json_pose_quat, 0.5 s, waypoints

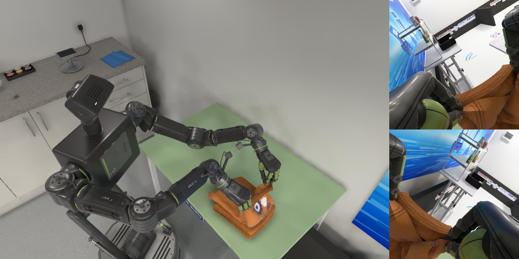R 626 94 1017, 25 11 -96, 95 -21 22, 0, tips 16 38 124, 21 50 126, 4 48 124, -13 47 122, -27 49 109. L 676 229 1017, 11 -26 -96, -86 46 -22, 0, tips 16 -40 124, 21 -52 126, 3 -51 124, -13 -47 122, -28 -49 109. Base. Camera 732 -515 1986, -34 65 -68, 91 42 -4
{"right": {"position": [0.626, 0.094, 1.017], "rotation": [0.036, 0.767, 0.627, 0.131], "gripper": 0.000, "thumb": [0.016, 0.038, 0.124], "index": [0.021, 0.050, 0.126], "middle": [0.004, 0.048, 0.124], "ring": [-0.013, 0.047, 0.122], "little": [-0.027, 0.049, 0.109]}, "left": {"position": [0.676, 0.229, 1.017], "rotation": [0.020, 0.497, -0.856, 0.142], "gripper": 0.000, "thumb": [0.016, -0.040, 0.124], "index": [0.021, -0.052, 0.126], "middle": [0.003, -0.051, 0.124], "ring": [-0.013, -0.047, 0.122], "little": [-0.028, -0.049, 0.109]}, "base": [0.000, 0.000, 0.000]}

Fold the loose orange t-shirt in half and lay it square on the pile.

{"right": {"position": [0.591, 0.107, 0.996], "rotation": [0.026, 0.769, 0.626, 0.126], "thumb": [0.021, 0.079, 0.101], "index": [0.018, 0.024, 0.112], "middle": [0.005, 0.038, 0.118], "ring": [-0.013, 0.048, 0.122]}, "left": {"position": [0.641, 0.242, 0.996], "rotation": [0.026, 0.499, -0.856, 0.134], "thumb": [0.021, -0.080, 0.100], "index": [0.019, -0.026, 0.113], "middle": [0.005, -0.041, 0.119]}}
